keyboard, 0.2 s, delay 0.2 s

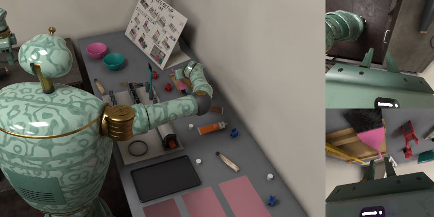R 91 1107 1364, -26 67 69, -94 -1 -34, 27. L -647 897 1205, 0 100 0, -31 0 95, 36. Base. Camera 1160, 0 70 71, 100 0 0

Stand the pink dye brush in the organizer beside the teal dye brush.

R> a1 f16
